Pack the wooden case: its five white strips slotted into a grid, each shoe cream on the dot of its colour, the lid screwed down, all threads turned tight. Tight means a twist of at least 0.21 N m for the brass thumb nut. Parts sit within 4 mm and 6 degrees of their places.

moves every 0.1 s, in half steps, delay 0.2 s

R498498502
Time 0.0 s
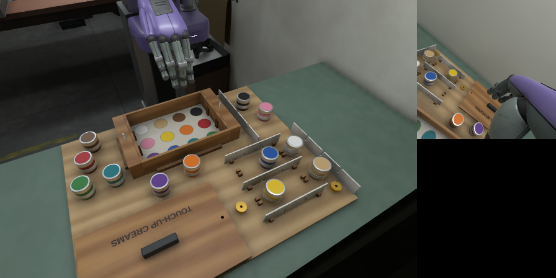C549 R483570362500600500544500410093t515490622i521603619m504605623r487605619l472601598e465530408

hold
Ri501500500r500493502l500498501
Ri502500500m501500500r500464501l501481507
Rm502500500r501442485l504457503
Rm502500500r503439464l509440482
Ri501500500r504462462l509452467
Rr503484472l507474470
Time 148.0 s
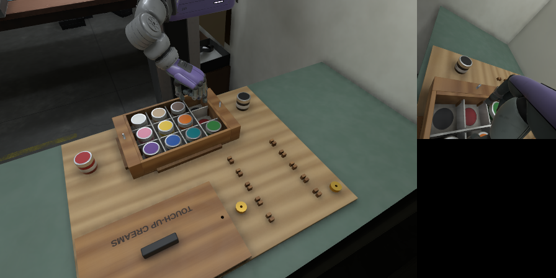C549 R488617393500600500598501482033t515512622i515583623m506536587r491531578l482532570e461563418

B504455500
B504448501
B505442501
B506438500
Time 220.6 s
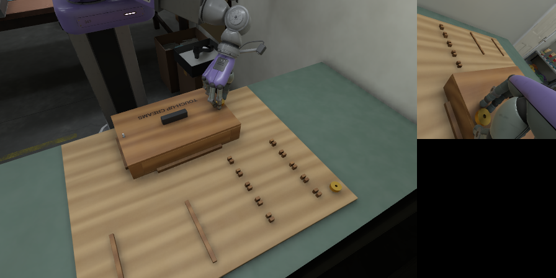C549 R510623397499600500452500412026t515527622i524567623m506567623r491531578l482532570e497568435

R498498500500480500500t500501499i499497499m500499499
Rt501513496i499492498m500494497r500499497l501500498
Rt502524491i498486497m500489495r500499496l502499496
Rt503529488i498484496m499486494r500499496
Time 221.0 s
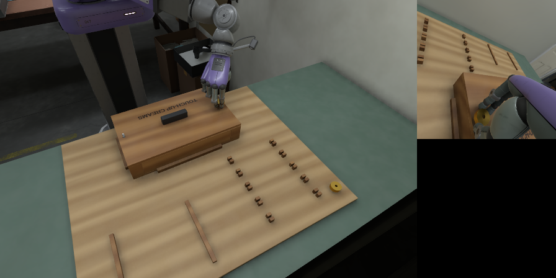C549 R509622397499600500472500404022t515528622i524564623m506565623r491532578l481532570e492567436

R498496500500510498500m499486494r500499496l502499496
R498498500500536498500t503528487i497484495m499485493r500499496l502499496
R498498500500558500500m500485494r500499496l501499496
R498498500500564500500t506528487r500499496l501499496
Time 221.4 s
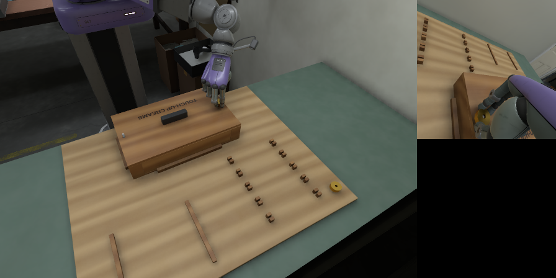C549 R509623397500600500466500406018t514530621i525562623m505563622r491530574l483531565e495568436

R496496501500556500500t508528488r500499496l501500496
R494496501500532502500t510528488r500499496
Rt511528488m499484493r500499496l500500498
Rt513528487r500500496l500500498
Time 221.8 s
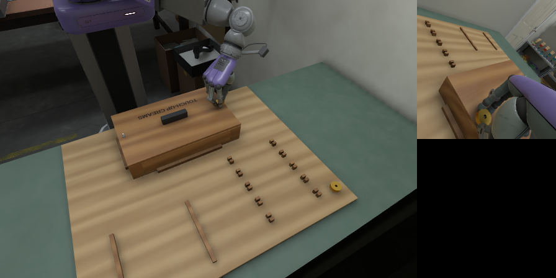C549 R510623396500600499430500428017t509531621i525562623m506564623r492529570l484530560e505568431

Ri496484495r500500496
R498498500502510500500
R498498500502536498500t512529487m500486494r500500496l500501500
R498498500500558498500
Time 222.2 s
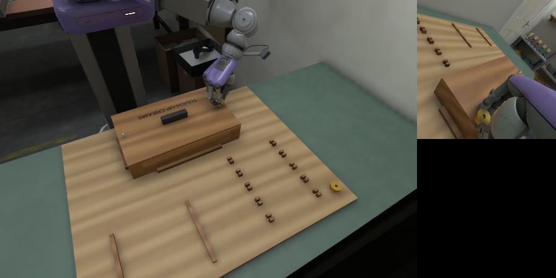C549 R509623397499600500429499430017t510530621i524562623m505563623r492529566l483530557e505568430

R500498500500566500500
R500498500500558500500t514529487i497483495
R500498500502532500500
R500498500502510500500t517529487m499484493
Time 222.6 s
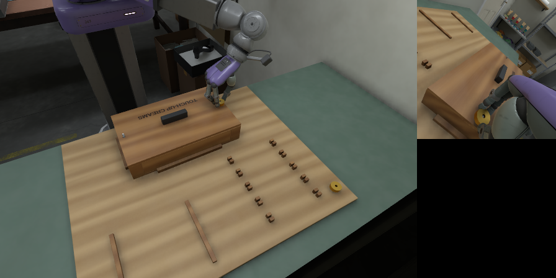C549 R509622397500600500407500463017t508531621i524562623m506564623r492529564l483531556e513568422

hold
R500498500500502500500t518529487
R500498500500504500500
R500498500500512500500t519529486i497483495m498484492
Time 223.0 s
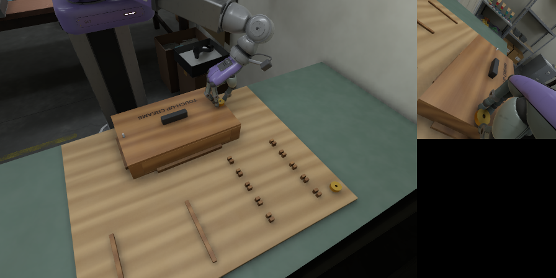C549 R509622397500600500404500471017t508531621i524562623m507564623r492529564l483531556e513568421

R500498500500518498500
R500498500502520498500t520530486
R500498498502518500500t520529486i495482494m501487494
R499498496500510500500m501489496
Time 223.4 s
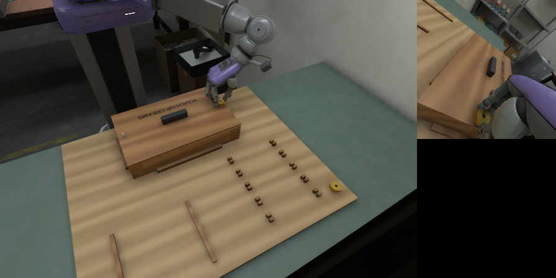C549 R509623397500600500402500479015t508531621i526562623m504561622r492529564l483531556e514568419

hold
hold
R501498496t513518494i497488497m500493497r500500499
Rt502503499i500498499m500499499r500500499l500500501
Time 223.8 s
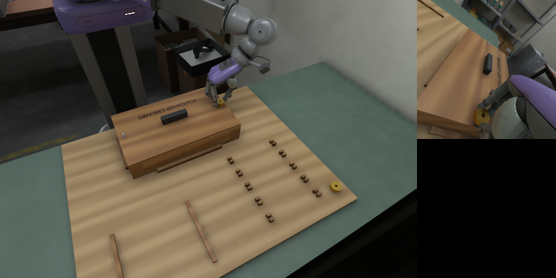C549 R509623397500600500401500484015t509531621i525563623m505561622r492529564l483531556e515568418

Rt500499500i500501500m500501500r499500500l500500499
Rr499500500l501500500
Rt502499500m500500499r501500500l501500500
Rt502499500i500501500m500500499r501500500
Rt502496500i500504500m501503500
